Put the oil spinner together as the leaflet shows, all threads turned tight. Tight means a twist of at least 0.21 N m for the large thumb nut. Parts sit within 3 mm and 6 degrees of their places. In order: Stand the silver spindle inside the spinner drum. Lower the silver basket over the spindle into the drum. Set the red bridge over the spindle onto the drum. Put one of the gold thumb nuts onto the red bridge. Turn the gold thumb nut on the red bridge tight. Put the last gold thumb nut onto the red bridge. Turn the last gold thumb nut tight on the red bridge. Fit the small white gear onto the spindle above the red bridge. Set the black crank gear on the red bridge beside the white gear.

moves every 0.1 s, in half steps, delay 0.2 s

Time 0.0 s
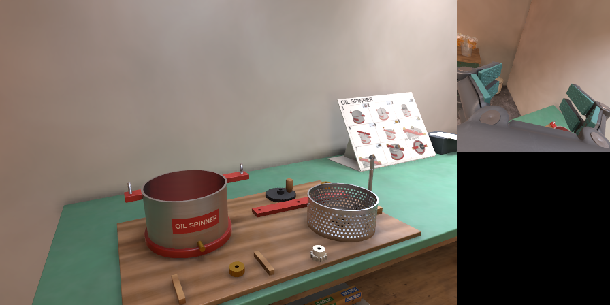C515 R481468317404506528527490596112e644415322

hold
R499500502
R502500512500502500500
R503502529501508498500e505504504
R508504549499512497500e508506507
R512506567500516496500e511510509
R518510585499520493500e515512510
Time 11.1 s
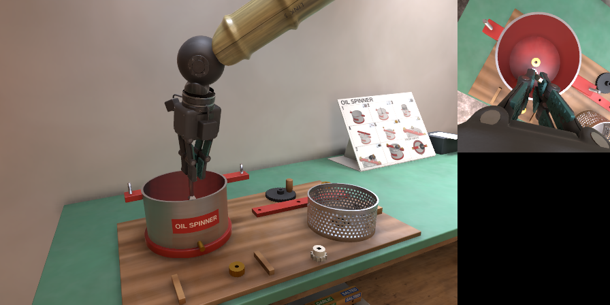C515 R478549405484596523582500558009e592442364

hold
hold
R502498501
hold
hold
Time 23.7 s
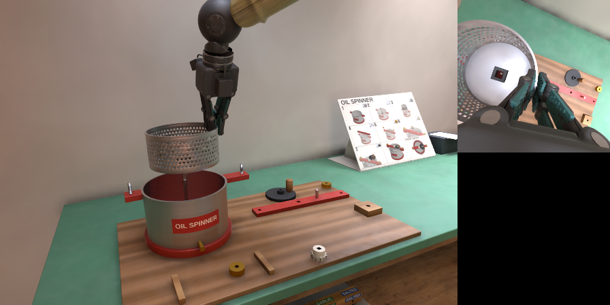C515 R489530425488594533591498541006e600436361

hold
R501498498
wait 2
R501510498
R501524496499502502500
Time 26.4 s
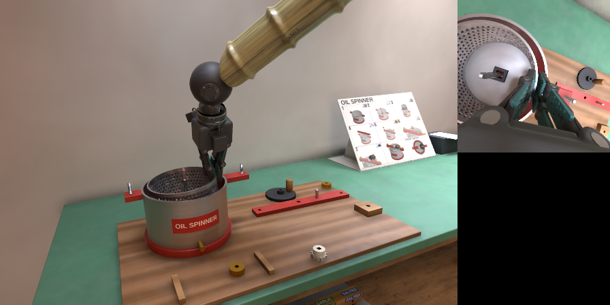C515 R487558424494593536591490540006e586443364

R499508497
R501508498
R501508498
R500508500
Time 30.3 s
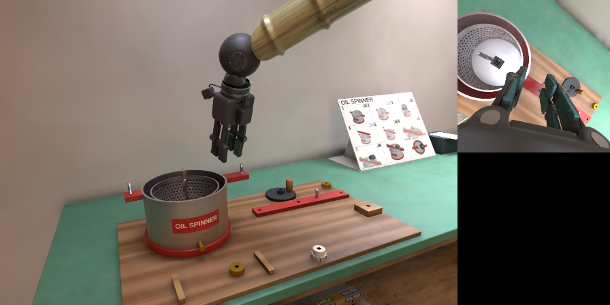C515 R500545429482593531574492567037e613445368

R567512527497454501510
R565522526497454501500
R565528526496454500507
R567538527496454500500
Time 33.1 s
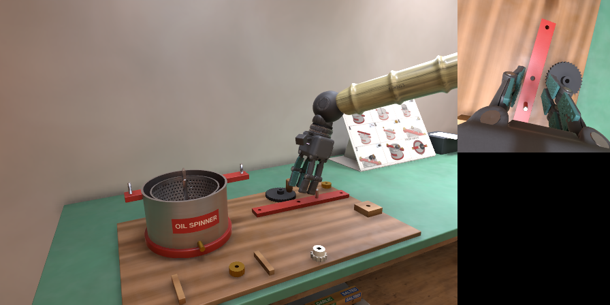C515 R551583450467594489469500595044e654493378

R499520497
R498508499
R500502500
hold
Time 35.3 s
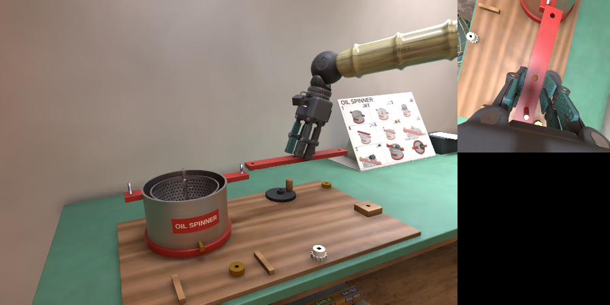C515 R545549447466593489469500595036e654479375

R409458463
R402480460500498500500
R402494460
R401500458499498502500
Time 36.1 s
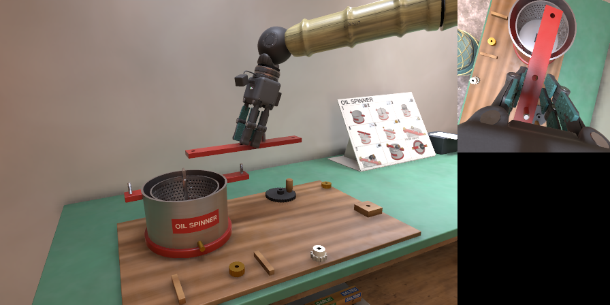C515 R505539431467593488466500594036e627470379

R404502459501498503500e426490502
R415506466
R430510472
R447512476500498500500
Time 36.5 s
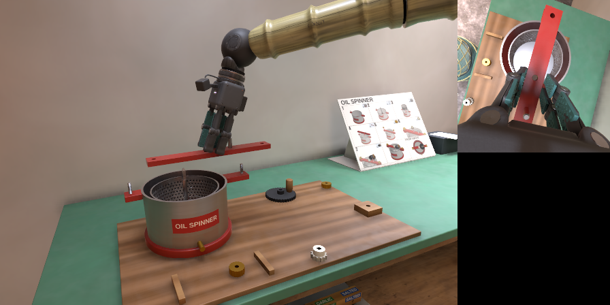C515 R484541423466593488465500594036e610468379

R463508485
R478504491
R490500494
R497498497
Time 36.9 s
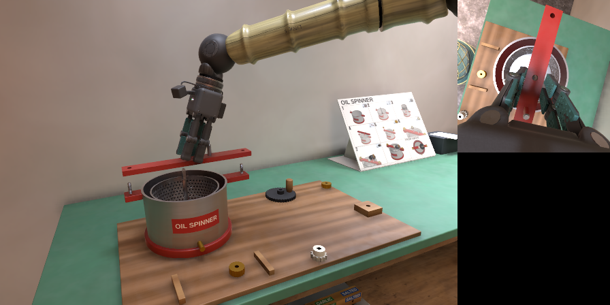C515 R475544419467593487464500593036e602469380

hold
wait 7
R501498498
R501500498
R503502499501500498500
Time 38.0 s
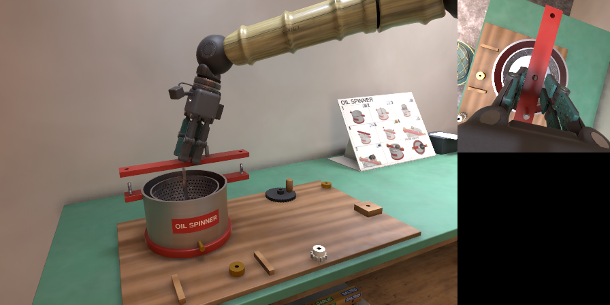C515 R474544419467593487464500593036e602469380

R503506499
R499508497
R499508497
R500506500
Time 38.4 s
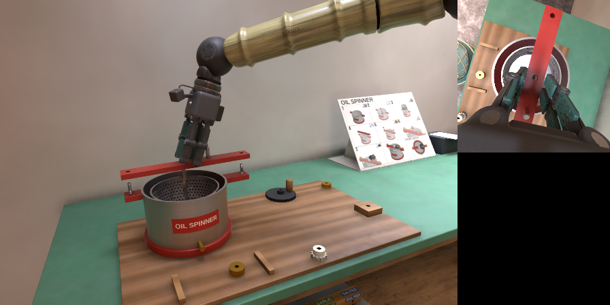C515 R474546419467594487464500593036e602470380

R500506500
R501508498
R501508498
R500506500
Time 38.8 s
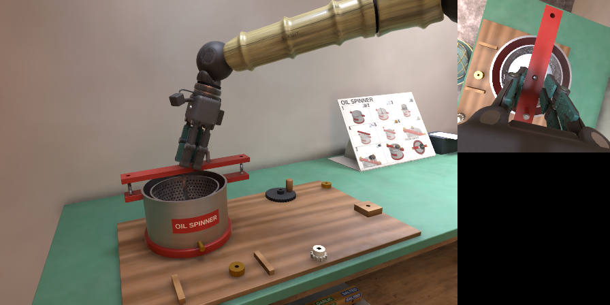C515 R475548419468594487464500593036e602471380

R500506500
R499506497
R499506497
R501506498
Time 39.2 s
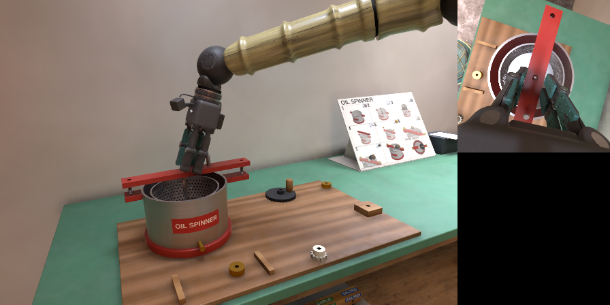C515 R474550419467594487464500593036e602472380

R500508500
R500508500
R501508498
R501508498
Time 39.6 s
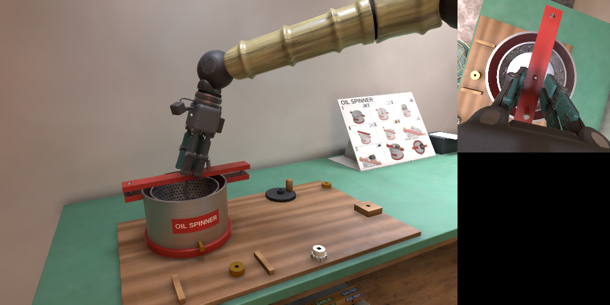C515 R474553419467594487464500593036e601473381

R501506498
R498506499
R498508499
R501508498
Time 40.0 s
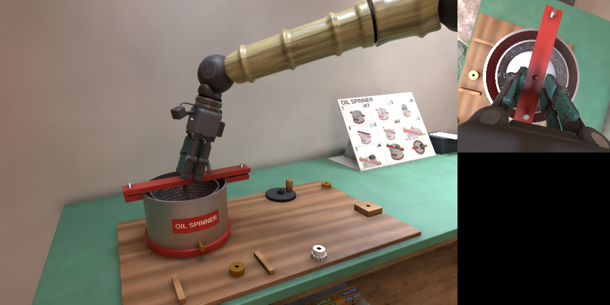C515 R474555419467594487464500593036e601474381

R501496498
hold
hold
hold
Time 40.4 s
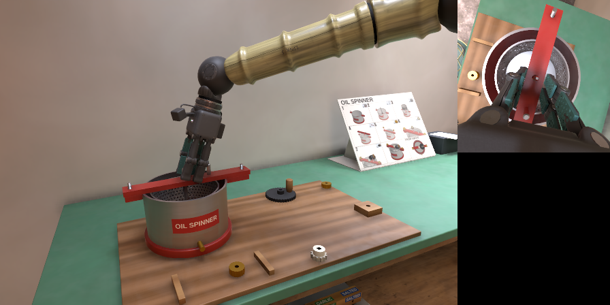C515 R474555419467594487464500593036e601474381

hold
hold
R500500500500500500514
hold
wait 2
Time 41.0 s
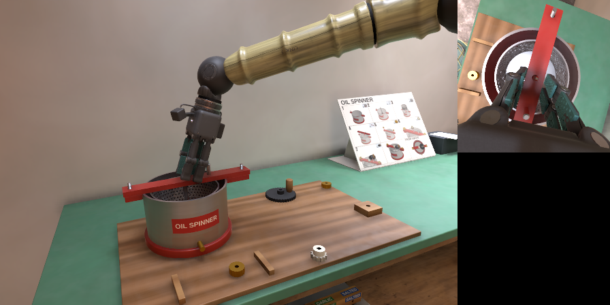C515 R474555419467594487464500593050e601474381

hold
R501494498
R501490498
R500484500
R498482499
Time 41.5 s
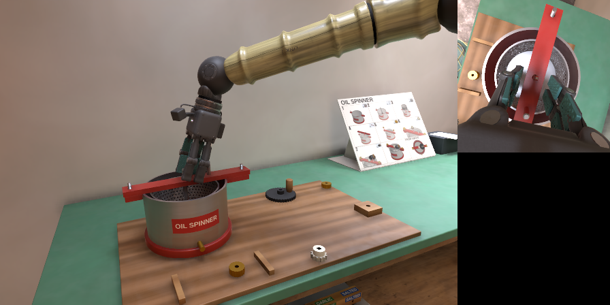C515 R475555419467594487464500593050e601474381

R499486497
R501496498
hold
hold
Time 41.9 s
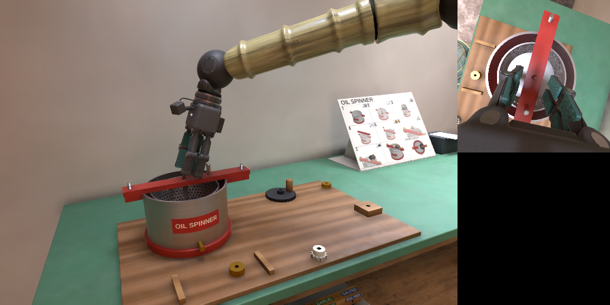C515 R474552419467594487464500593050e602473381

R504488491501504498500
R511474478501508496500
R517460468503510493500
R521456463504514491503
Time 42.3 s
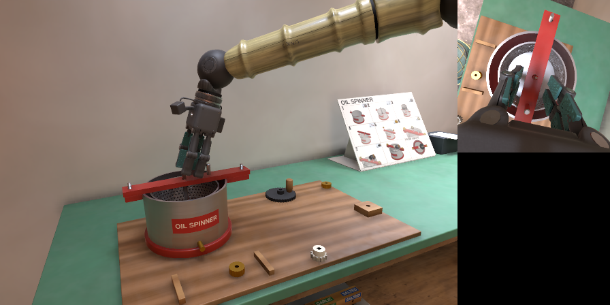C515 R475550418468594488466500594050e603470380

R522466461504516491503
R526482457502518490500
R533498444502522486500
R538512431500526483500
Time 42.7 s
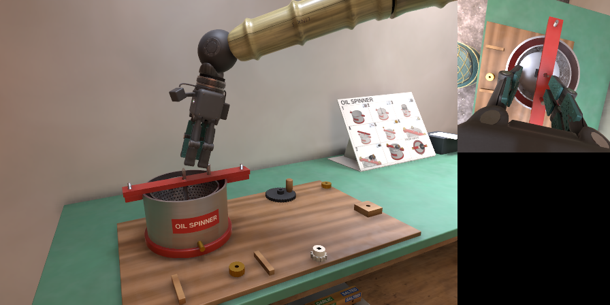C515 R480543410473596494477499597053e607459376

R541526424501530481500e498442469
R543538425501530481500
R542552428499528480500
R538564438499524482500
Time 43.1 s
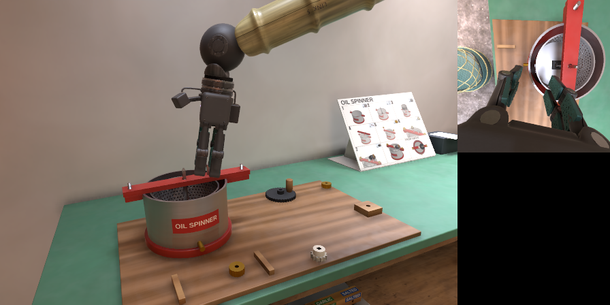C515 R489547395484599500498500600053e608448369

R528574451499520487500
R520580461497516490500
R516582470497512492500
R513578477499508493500
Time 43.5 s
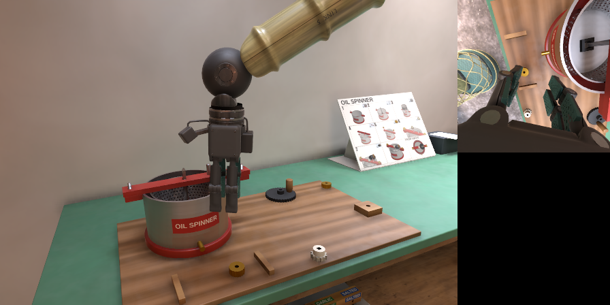C515 R496562382496600501516499599053e602446368

R509560482500506496500
R504540489
R502520494
R503512499
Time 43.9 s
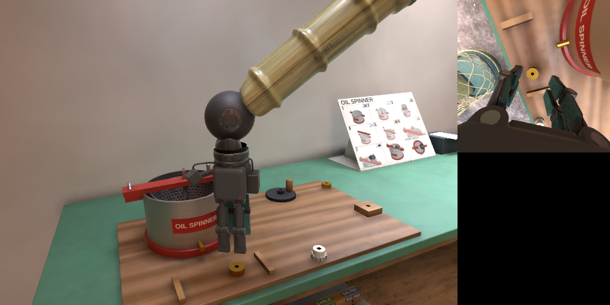C515 R499577377500600500522500598053e596449370

hold
hold
hold
hold
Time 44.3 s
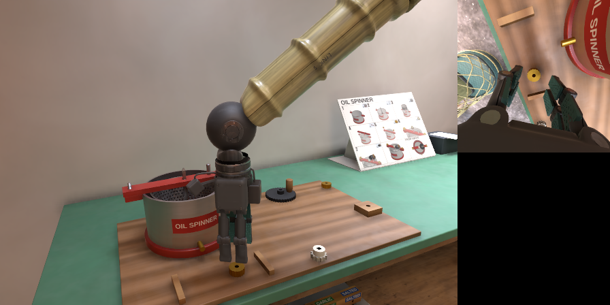C515 R499579377500600500521500598053e596450370

hold
R498512499500500500497
R498524499500500500492
R498536499
R498540499e480516507
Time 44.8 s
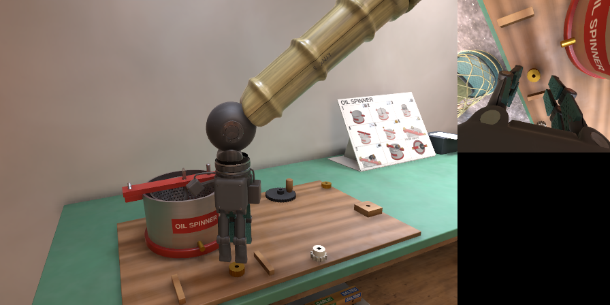C515 R499581377500600500521500598047e594452371

R500536500e481514505
R500524500500500500497
R500514500
R501508498
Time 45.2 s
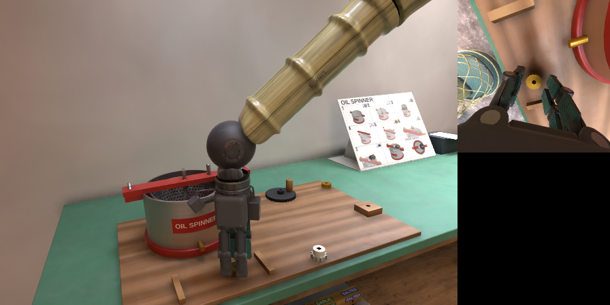C515 R499589377500600500522500598043e591455372

hold
hold
R500498500500500500476
hold
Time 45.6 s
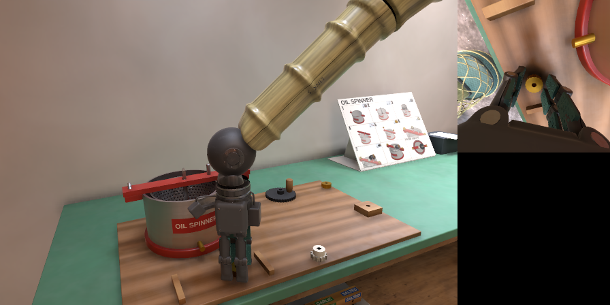C515 R499591377500600500522500598042e590455372

hold
hold
R498500499
hold
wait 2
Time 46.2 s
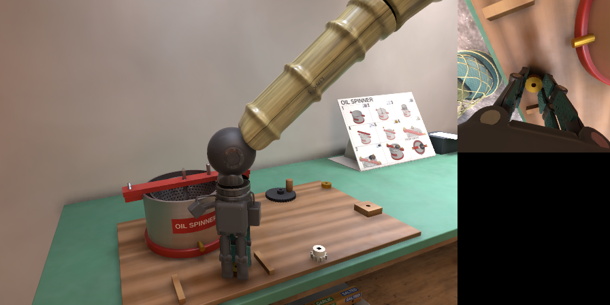C515 R499591377500600500522500598029e590455372

R500488500
R499472502
R494450504500496500500
R486434507500492500500
R480414513500490500500
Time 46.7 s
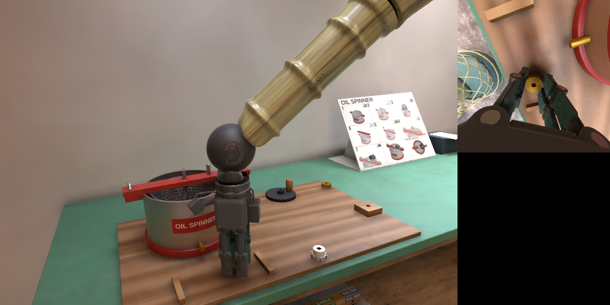C515 R499587378500600500521500598029e593453371

R478402517500488500500
R475394520500486500500
R469398522498482499500
R457410532500476500500e489488491
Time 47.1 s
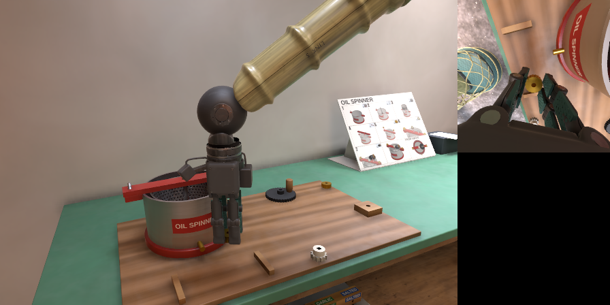C515 R494567381500600500513500599029e598447369

R445428540500470500500e470498494
R436448545501464498500
R435470549500462500500
R437486550502464501500
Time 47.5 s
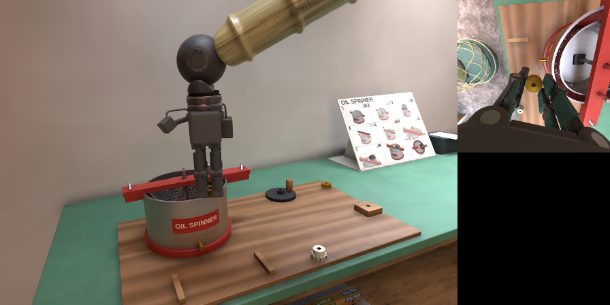C515 R484548388500600499492501600029e592447368

R437494550502464501500
R436498547502462501500
R436502547502462501500
R435504549502462501500
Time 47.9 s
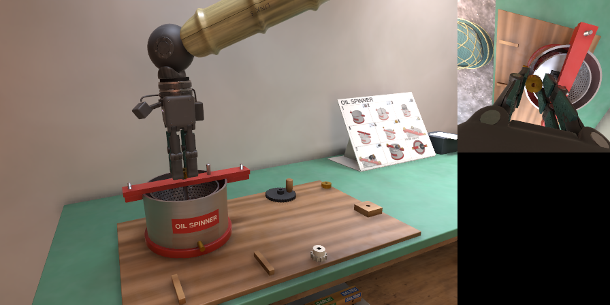C515 R470545400500600499464501593029e580456370

R437506550501464503500
R438510546501466503500
R442510541502468501500
R457510532502474501500
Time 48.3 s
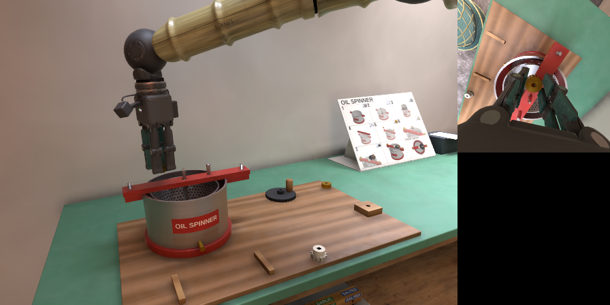C515 R456546411500600499439501580029e565467371

R469506522502482501500
R484502513502490501500
R491500505502494501500
R497500503
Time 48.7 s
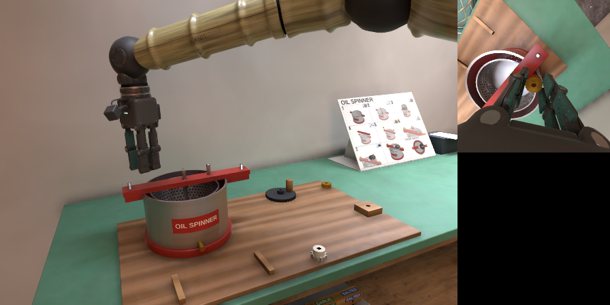C515 R448548417500600499426501568029e556474370

hold
hold
hold
hold
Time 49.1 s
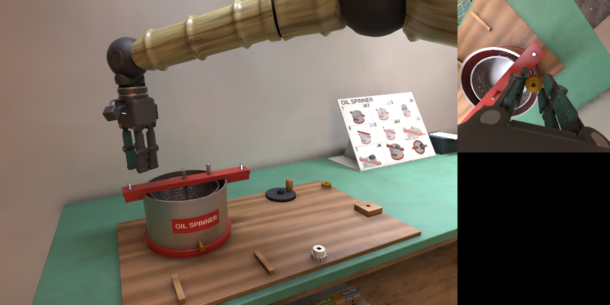C515 R447548418500600500425500566029e556474369

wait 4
R494500487
R488502476
R483502463
R479500455e489484489
R483500461
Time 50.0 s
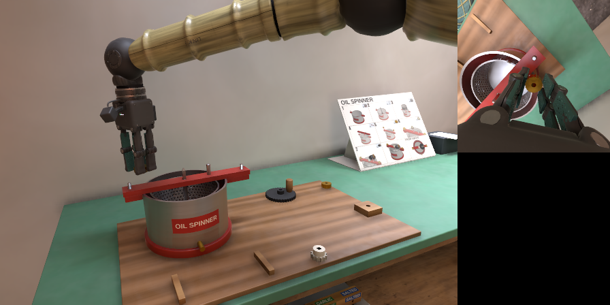C515 R445548414500600500425500566029e555473369

R487500473
R493502484
R497502492
hold
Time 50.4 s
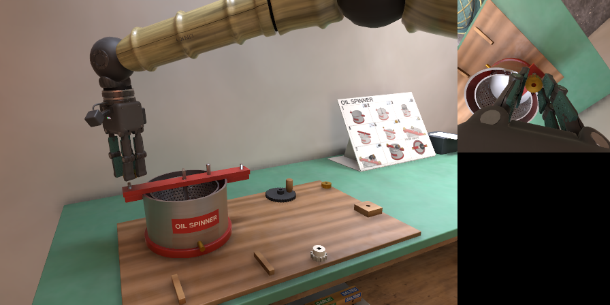C515 R442548407500600500425500566029e554471367

hold
hold
hold
R500500500
R498502499
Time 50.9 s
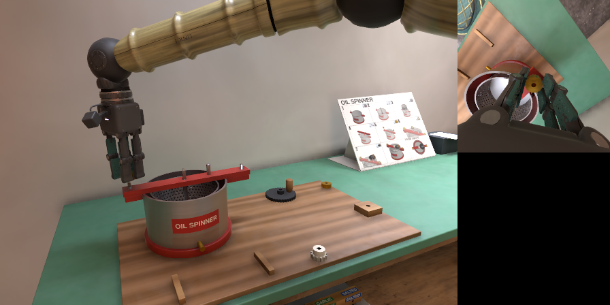C515 R442549406500600500425500566029e553471367

R498506499
R500508500
R500510500
R500508500
R500508500
